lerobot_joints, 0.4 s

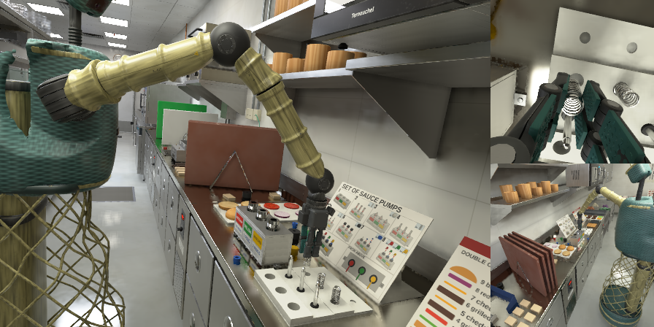R joints 118 23 -2 80 -14 -36 -8, 822 -484 101, 1 1 -100, -3 -100 -1, 19. Torso joints 833. Base. Camera 294 -1322 544, 31 93 -19, 95 -29 11
{"j1.pos": 118.4, "j2.pos": 22.8, "j3.pos": -2.1, "j4.pos": 80.4, "j5.pos": -13.9, "j6.pos": -36.5, "j7.pos": -8.2, "grip.pos": 17, "t1.pos": 832.7, "forward.pos": 0.0, "left.pos": 0.0, "turn_left.pos": 0.0}

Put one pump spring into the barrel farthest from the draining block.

{"j1.pos": 126.2, "j2.pos": 18.3, "j3.pos": -2.2, "j4.pos": 87.2, "j5.pos": -13.8, "j6.pos": -38.0, "j7.pos": -3.4, "grip.pos": 9, "t1.pos": 832.4, "forward.pos": -0.1, "left.pos": 0.0, "turn_left.pos": 0.0}
